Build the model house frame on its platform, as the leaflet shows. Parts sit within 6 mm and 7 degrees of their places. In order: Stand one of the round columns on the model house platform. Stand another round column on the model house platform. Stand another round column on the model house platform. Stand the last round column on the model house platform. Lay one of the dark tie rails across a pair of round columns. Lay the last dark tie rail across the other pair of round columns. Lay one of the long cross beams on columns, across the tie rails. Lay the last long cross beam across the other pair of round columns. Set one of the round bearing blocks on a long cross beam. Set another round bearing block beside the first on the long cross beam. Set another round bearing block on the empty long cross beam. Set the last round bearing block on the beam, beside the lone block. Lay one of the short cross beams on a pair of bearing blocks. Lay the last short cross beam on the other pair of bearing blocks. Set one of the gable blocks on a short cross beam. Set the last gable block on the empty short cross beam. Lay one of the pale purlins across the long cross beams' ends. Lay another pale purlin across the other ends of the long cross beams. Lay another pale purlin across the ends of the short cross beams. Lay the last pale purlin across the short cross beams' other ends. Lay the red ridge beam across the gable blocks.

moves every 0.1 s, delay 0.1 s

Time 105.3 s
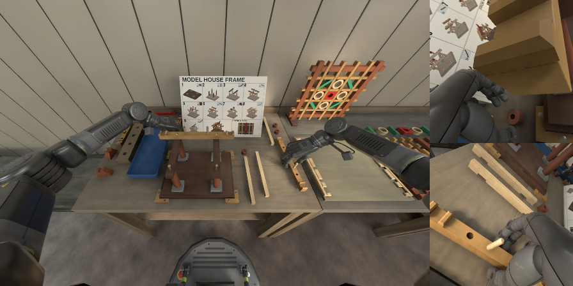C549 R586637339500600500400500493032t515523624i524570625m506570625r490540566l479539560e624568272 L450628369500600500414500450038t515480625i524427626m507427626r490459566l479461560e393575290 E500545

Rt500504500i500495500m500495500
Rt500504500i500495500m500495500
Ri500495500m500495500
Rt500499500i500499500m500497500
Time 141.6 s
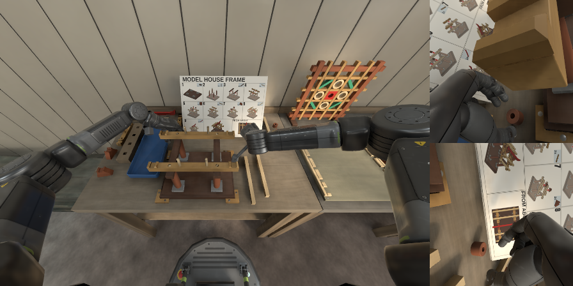C549 R546623364552580531454495588024t515520625i515574626m506544574r490540566l479539559e597550301 L450628368500600500414500450038t515480625i524427626m507427626r490459566l479461560e394575289 E500545

R495463483492506516500
R492468482493504513500
R494474484495503510500
R497484489
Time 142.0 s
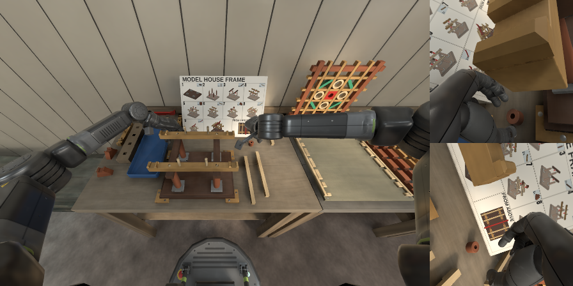C549 R544611357537591520460496592024t515520625i515574626m506544574r490540566l479539559e605543295 L450628368500600500414500450038t515480625i524427626m507427626r490459566l479461560e394575290 E500545

R499493495499501502500
hold
hold
hold
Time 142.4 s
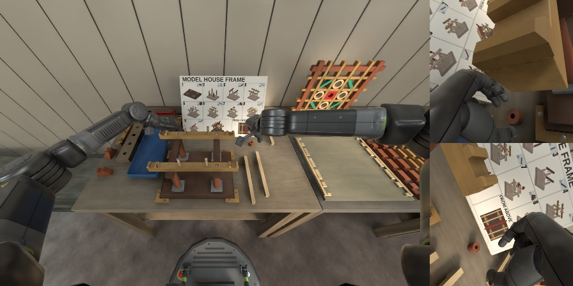C549 R543608356534592518462496592024t515520625i515574626m506544574r490540566l479539559e607542294 L450628368500600500414500450038t515480625i524427626m507427626r490459566l479461560e394575290 E500545

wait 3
Ri500501500m500500501
Rt500493501i501509501m499501510
Rt500481501i503520501m498513533
Rt500473499i504526499m497541547
Rt501475497i506519498m500554538
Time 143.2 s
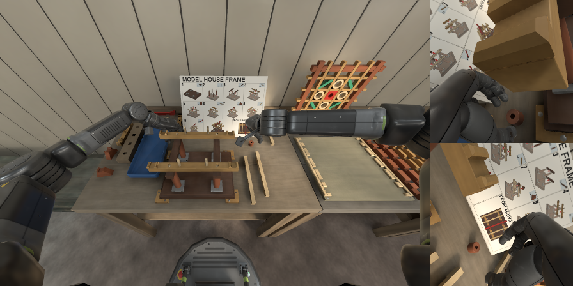C549 R543608356534592518462496592037t515513626i516584627m506545588r490540566l479539559e606542294 L450628368500600500414500450038t515480625i524427626m507427626r490459566l479461560e394575290 E500545

Ri506513497m502548516
Rm503527502
hold
Rm500504500
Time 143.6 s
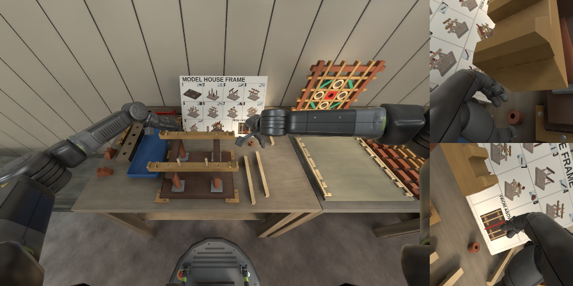C549 R543608356534592518462496592096t515488623i523605624m506602625r490540566l479539559e606542294 L450628368500600500414500450038t515480625i524427626m507427626r490459566l479461560e394575290 E500545

hold
Rt499509502i500492502m500496500
Rt499515502i500486502m500490500
Rt500517501i500485501m500488500
Rt500512500i500489500m500488500
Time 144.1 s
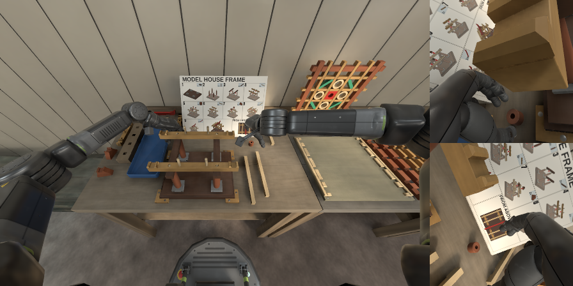C549 R543608356534592518462496592090t515495624i524598626m506601625r490540566l479539559e606542294 L450628368500600500414500450038t515480625i524427626m507427626r490459566l479461560e394575290 E500545

Rt500510500i500490500m500488500
Rt500512500i500489500m500488500
Rt500513500i500489500m500488500
Ri500490500m500488500
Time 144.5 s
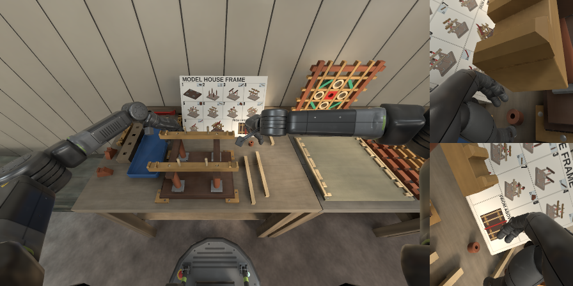C549 R543608356534592518462496592058t515511625i524583626m506586625r490540566l479539559e606542294 L450628368500600500414500450038t515480625i524427626m507427626r490459566l479461560e394575290 E500545

Rt500502500i500495500m500495500
Rt500502500i500497500m500495500
Rt500503499i500497499m500498499r500500499
Rt500501500i500499500m500498500r500501500
Rt500502500i500498500m500498500r500500499
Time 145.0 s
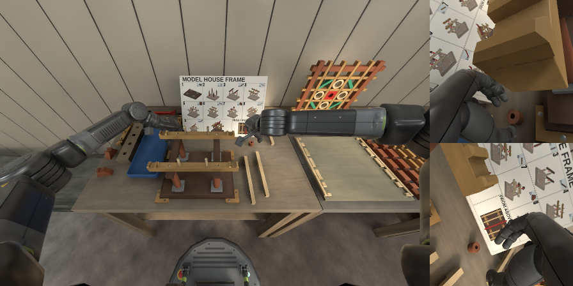C549 R543608356534592518462496592037t515521624i524572625m506574625r490540566l479539559e606542294 L450628368500600500414500450038t515480625i524427626m507427626r490459566l479461560e394575290 E500545

Rt500499500i500501500m500500501r500500501
hold
Rt500499500
hold
Rm500500499
R501502503499501502500r500500499
R502507509498502505500
R504513515497503509500e501507500
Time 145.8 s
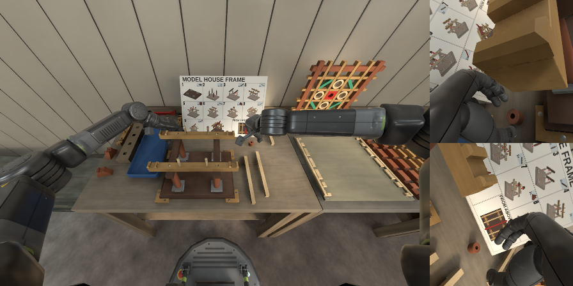C549 R543609357533593517463496593038t515520624i524573625m506573625r490540566l479539559e607542294 L450628368500600500414500450038t515480625i524427626m507427626r490459566l479461560e394575290 E500545

R506516519495503512500
R507517521494504514500
R507517521493505515500
R507519519494505515500
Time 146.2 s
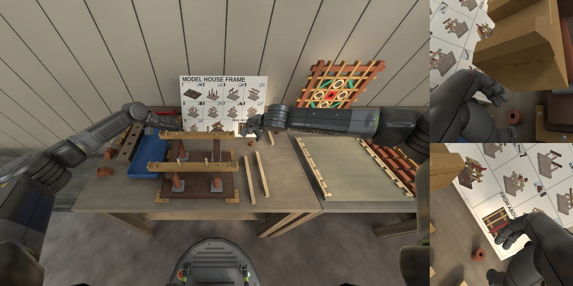C549 R545616364518598509468497595038t515520624i524573625m506573625r490540566l479539559e607545294 L450628368500600500414500450038t515480625i524427626m507427626r490459566l479461560e394575289 E500545

R507521517494504514500
R505522512496503511500
R503522507497502507500
R500516501499501503500
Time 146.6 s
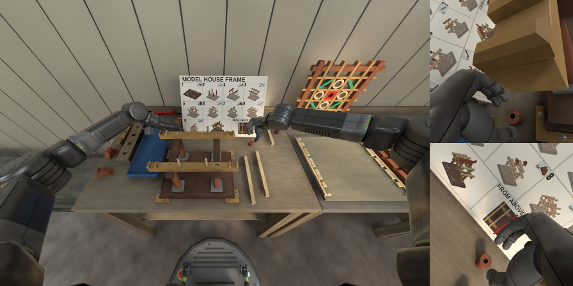C549 R546624370501600501473500596038t515520624i524573625m506574625r490540566l479539559e607551294 L450628368500600500414500450038t515480625i524427626m507427626r490459566l479461560e393575289 E500545

R500507500
hold
R500499499
hold
R500501499
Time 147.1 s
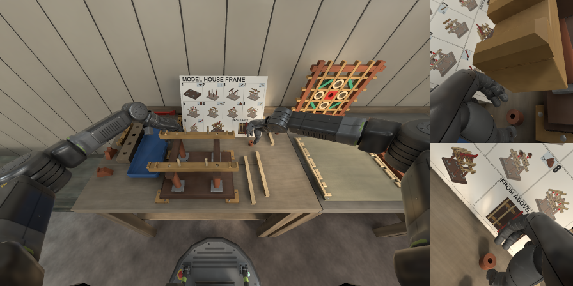C549 R546628370500600500474500596038t515520624i524573625m506574625r490540566l479539559e607554294 L450628368500600500414500450038t515480625i524427626m507427626r490459566l479461560e393575289 E500545

R501507499
R501513498500501500500e497504502
R501517498
R500516499
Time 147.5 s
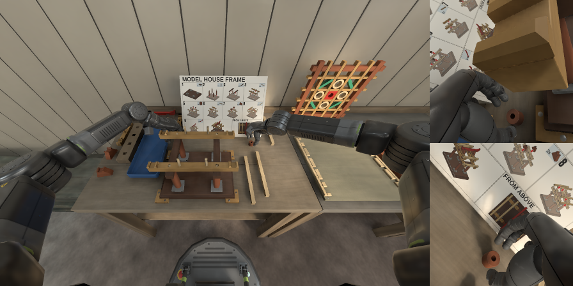C549 R546632370500600500474500597038t515520624i524573625m506574625r490540566l479539559e606555294 L450628368500600500414500450038t515480625i524427626m507427626r490459566l479461560e393575289 E500545

R500513499
R500509499
hold
hold
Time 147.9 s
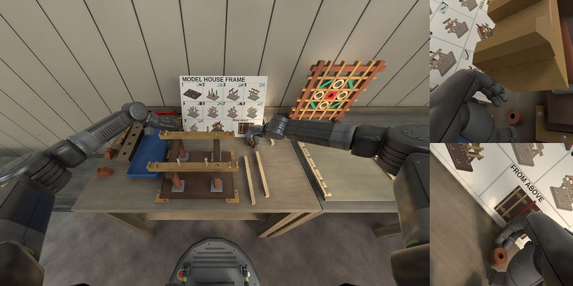C549 R546637370500600500474500597038t515520624i524573625m506574625r490540566l479539559e605558295 L450628368500600500414500450038t515480625i524427626m507427626r490459566l479461560e394575289 E500545

hold
Rt500505500i500496500m500496500
hold
Ri500496500m500496500
Rt500504500i500496500m500496500
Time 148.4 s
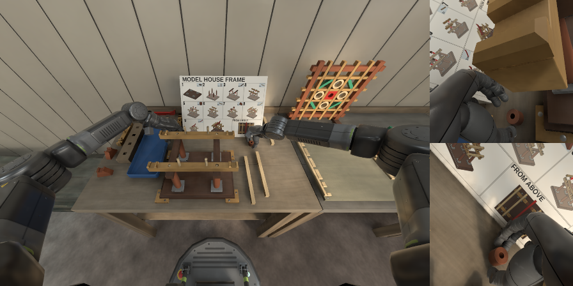C549 R547637370500600500474500597032t515523624i524570625m506570625r490540566l479539559e605558295 L450628368500600500414500450038t515480625i524427626m507427626r490459566l479461560e394575290 E500545

Rt500504500i500496500m500496500
Rt500504500i500496500m500496500
Rt500505500i500496500m500496500
Rt500505500i500496500m500496500
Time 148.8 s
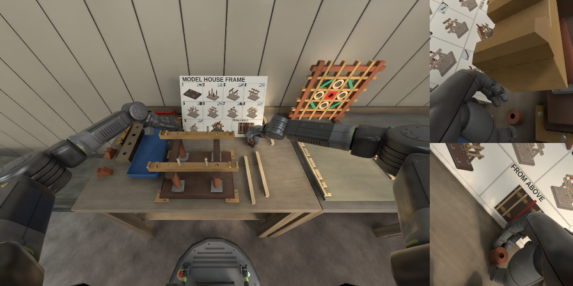C549 R547637370500600500474500597024t515527624i524565625m506565625r490540566l479539559e605558295 L450628368500600500414500450038t515480625i524427626m507427626r490459566l479461560e394575290 E500545

Rt500505500i500495500m500496500
Rt500501499i500499500m500501500
Rt500506498i499499499m500499499
Rt501511497i499497498m500497498r500500497l500500498
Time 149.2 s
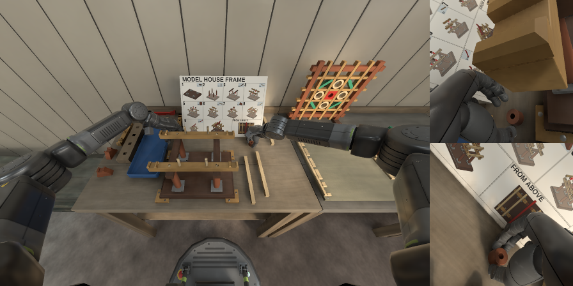C549 R547637370500600500474500597021t515527625i524563626m506564625r490540566l479539559e605558295 L450628368500600500414500450038t515480625i524427626m507427626r490459566l479461560e394575290 E500545

R500494499t501510498i499496499l501500497
R499486499r500500497
R495475498t501508498r500500497l501501497
R488467496r500500497
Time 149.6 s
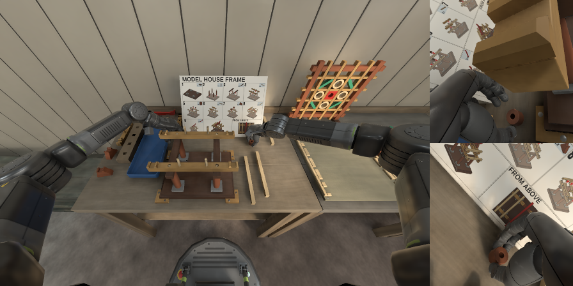C549 R546634370500600500474500597019t515530624i524564626m506564625r490540563l480539557e606557294 L450628368500600500414500450038t515480625i524427626m507427626r490459566l479461560e394575289 E500545

R479460493r500500497l500500498e496479504
R473455490r500500497l500500498
R469452489
R468451488r500501497l500501498
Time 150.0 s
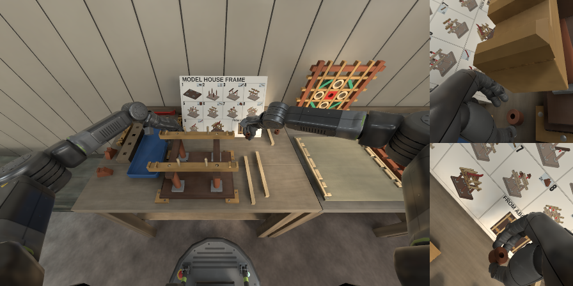C549 R538618367500600500474500597019t515530624i524564626m506564625r490540559l479540554e605550295 L450628368500600500414500450038t515480625i524427626m507427626r490459566l479461560e394575289 E500545

R467452487e486475508
R467453486
R467453486t500507498r499501499l500501499
R468452485
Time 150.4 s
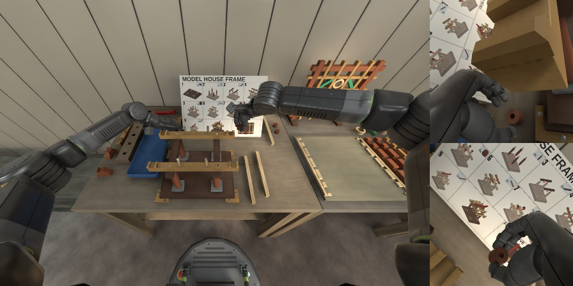C549 R525600362500600500474500597019t515530624i524564626m506564625r490541557l479540552e600541298 L450628368500600500414500450038t515480625i524427626m507427626r490459566l479461560e394575289 E500545

R468453483e481474506
R468454482r500502499l500501499e479474505
R464461479e474474506
R459470476
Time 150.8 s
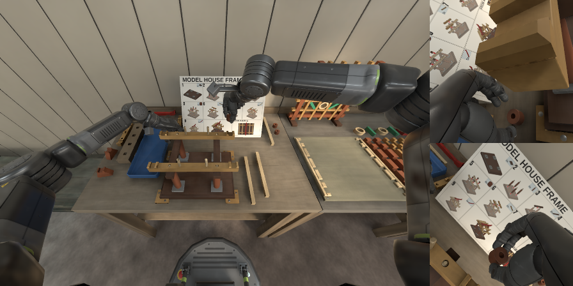C549 R513582356500600500474500597019t515529624i524563626m506564625r490542556l478542551e593531300 L450628368500600500414500450038t515480625i524427626m507427626r490459566l479461560e394575290 E500545

R457479474500499500500
R460489476
R471499482
R483507489
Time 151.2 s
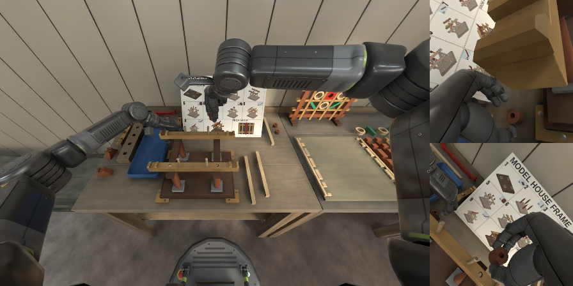C549 R497575347500600500474500596019t515529624i524563626m506564625r490543556l478542551e582524303 L450628368500600500414500450038t515480625i524427626m507427626r490459566l479461560e394575290 E500545

R494509495
hold
hold
hold
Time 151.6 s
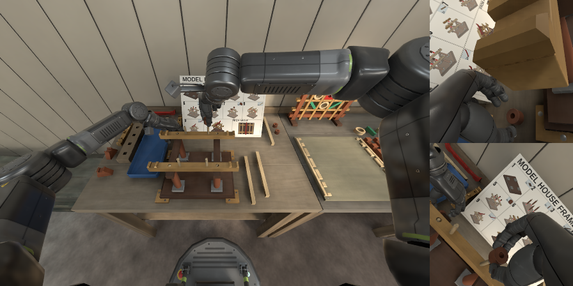C549 R493578345500600500474500596019t515529624i524563626m506564625r490543556l478542551e578525305 L450628368500600500414500450038t515480625i524427626m507427626r490459566l479461560e394575289 E500545

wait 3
R502499499
hold
R502499499
hold
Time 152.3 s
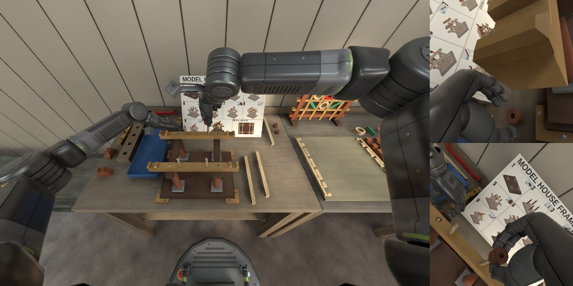C549 R494578345500600500474500596019t515529624i524563626m506564625r490543556l478542551e578525305 L450628368500600500414500450038t515480625i524427626m507427626r490459566l479461560e394575289 E500545

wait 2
R501502497500500501500
R501506496501500502500
R501507496e502502500
R501505498
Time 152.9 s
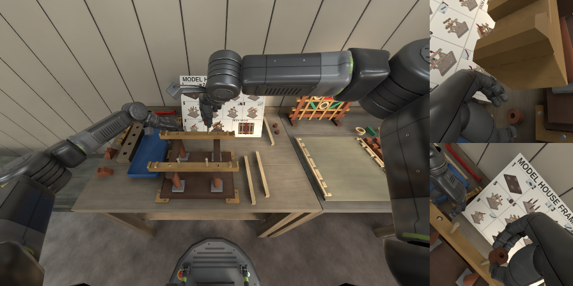C549 R494579345499600500474499596019t515529624i524563626m506564625r490543556l478542551e579526305 L450628368500600500414500450038t515480625i524427626m507427626r490459566l479461560e394575289 E500545

R501504499
R501505499
R501506499
R501505499t501507498i500495498m500497499
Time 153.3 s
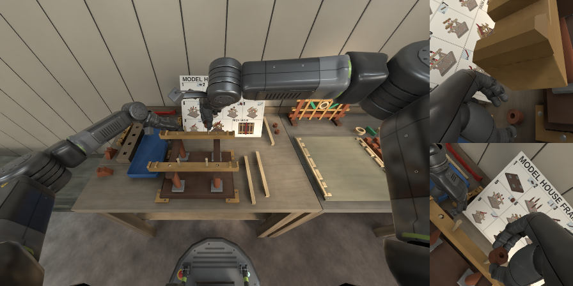C549 R494582345498600501474499596019t515529624i524563626m506564625r490543556l478542551e579526305 L450628368500600500414500450038t515480625i524427626m507427626r490459566l479461560e394575289 E500545

hold
hold
hold
R500504498501500499500
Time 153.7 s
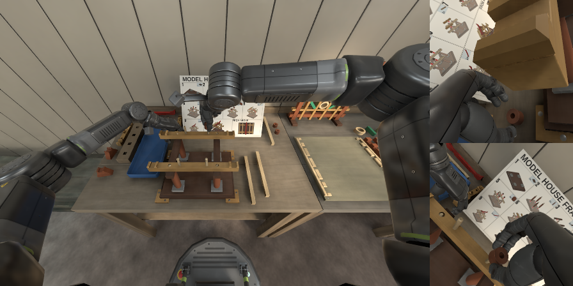C549 R494583345498600501474499596019t515529624i524563625m506563625r490543556l478542551e579527305 L450628368500600500414500450038t515480625i524427626m507427626r490459566l479461560e394575289 E500545

R499508498501500497500
R500511498
R500509499
R501509499
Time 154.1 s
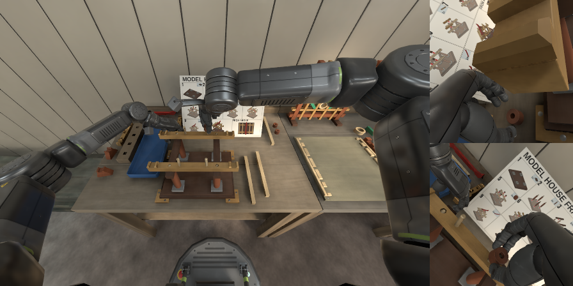C549 R493586344501600502474499596019t515529624i524563625m506563625r490543556l478542551e578528306 L450628368500600500414500450038t515480625i524427626m507427626r490459566l479461560e394575289 E500545

R501508499
R501507499t502508499i499496499
R501505499
hold
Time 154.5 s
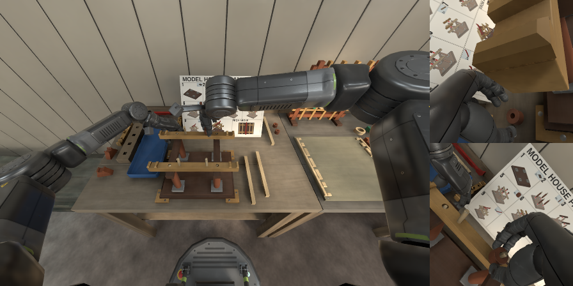C549 R493590344501600502474499596019t515529624i524563625m506563625r490543556l478542551e577530306 L450628368500600500414500450038t515480625i524427626m507427626r490459566l479461560e394575289 E500545

hold
hold
R501499499t501506498i499496499
Rt500502500i500499500m500499500
Rt500499500i500501500m500501500
